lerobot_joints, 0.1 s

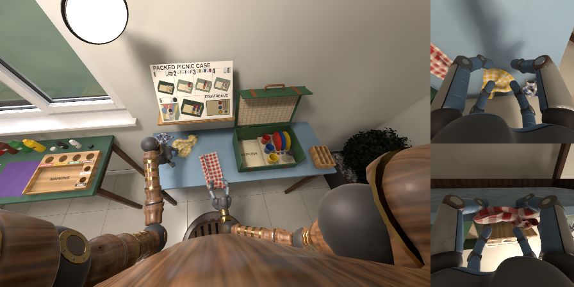R joints -68 -23 -3 74 -102 -68 85, 403 -63 1, 99 9 -10, 1 71 70, 86, tips 0 -53 179, 53 0 178, 0 52 179, -51 0 179. L joints 34 0 -31 108 6 -96 -64, 584 242 117, 20 -9 -97, -46 87 -18, 60, tips 0 39 179, 40 0 179, 0 -40 179, -40 0 179. Torso joints 554. Base. Camera 102 -9 1005, 53 -7 -84, -13 -99 0
{"right_j1.pos": -67.5, "right_j2.pos": -22.9, "right_j3.pos": -2.6, "right_j4.pos": 73.8, "right_j5.pos": -102.4, "right_j6.pos": -67.5, "right_j7.pos": 85.1, "right_grip.pos": 44, "right_thumb_x.pos": 0.0, "right_thumb_y.pos": -53.0, "right_thumb_z.pos": 178.7, "right_index_x.pos": 53.2, "right_index_y.pos": -0.1, "right_index_z.pos": 178.5, "right_middle_x.pos": 0.1, "right_middle_y.pos": 52.2, "right_middle_z.pos": 178.5, "right_ring_x.pos": -51.1, "right_ring_y.pos": 0.0, "right_ring_z.pos": 178.7, "left_j1.pos": 34.3, "left_j2.pos": -0.2, "left_j3.pos": -30.7, "left_j4.pos": 108.3, "left_j5.pos": 6.1, "left_j6.pos": -96.5, "left_j7.pos": -63.6, "left_grip.pos": 30, "left_thumb_x.pos": 0.0, "left_thumb_y.pos": 39.2, "left_thumb_z.pos": 179.3, "left_index_x.pos": 39.7, "left_index_y.pos": 0.2, "left_index_z.pos": 178.6, "left_middle_x.pos": -0.3, "left_middle_y.pos": -39.9, "left_middle_z.pos": 178.9, "left_ring_x.pos": -39.8, "left_ring_y.pos": 0.1, "left_ring_z.pos": 178.8, "t1.pos": 554.1, "forward.pos": 0.0, "left.pos": 0.0, "turn_left.pos": 0.0}

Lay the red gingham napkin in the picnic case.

{"right_j1.pos": -67.5, "right_j2.pos": -22.9, "right_j3.pos": -3.3, "right_j4.pos": 73.4, "right_j5.pos": -102.3, "right_j6.pos": -68.2, "right_j7.pos": 85.3, "right_grip.pos": 41, "right_thumb_x.pos": 0.0, "right_thumb_y.pos": -51.6, "right_thumb_z.pos": 179.2, "right_index_x.pos": 55.0, "right_index_y.pos": -0.2, "right_index_z.pos": 179.0, "right_middle_x.pos": 0.1, "right_middle_y.pos": 47.6, "right_middle_z.pos": 178.8, "right_ring_x.pos": -46.5, "right_ring_y.pos": 0.0, "right_ring_z.pos": 178.6, "left_j1.pos": 34.3, "left_j2.pos": -0.2, "left_j3.pos": -30.7, "left_j4.pos": 108.3, "left_j5.pos": 6.1, "left_j6.pos": -96.5, "left_j7.pos": -63.6, "left_grip.pos": 31, "left_thumb_x.pos": 0.0, "left_thumb_y.pos": 38.9, "left_thumb_z.pos": 179.3, "left_index_x.pos": 39.8, "left_index_y.pos": 0.2, "left_index_z.pos": 178.6, "left_middle_x.pos": -0.3, "left_middle_y.pos": -40.0, "left_middle_z.pos": 178.9, "left_ring_x.pos": -40.0, "left_ring_y.pos": 0.1, "left_ring_z.pos": 178.8, "t1.pos": 554.1, "forward.pos": -0.1, "left.pos": 0.1, "turn_left.pos": 0.0}
